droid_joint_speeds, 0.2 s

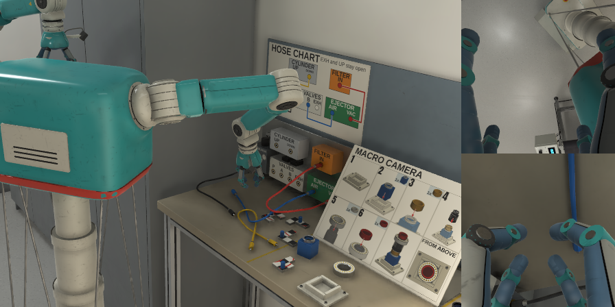R joints 74 75 -104 107 69 -47 -10, 442 -395 69, 22 -5 -98, 37 93 4, 33, tips 0 -23 123, 24 0 123, 0 23 123, -24 0 124. L joints 99 62 -46 133 -50 102 11, 239 179 426, 0 0 -100, 0 -100 0, 126, tips 0 73 123, 73 0 123, 0 -73 123, -73 0 123. Torso joints 557. Camera -1181 -843 835, 88 28 -37, 32 -95 3

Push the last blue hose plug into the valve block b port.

[-0.08, -0.25, 0.05, -0.23, 0.68, 0.28, -1.24, 0.73, 0.000, 0.000, 0.000, 0.000, 0.000, 0.000, 0.000, 0.000, 0.000, 0.000, 0.000, 0.000, -0.01, 0.00, 0.00, 0.01, 0.00, -0.01, 0.01, 0.00, 0.000, 0.000, 0.000, 0.000, 0.000, 0.000, 0.000, 0.000, 0.000, 0.000, 0.000, 0.000, 0.004]
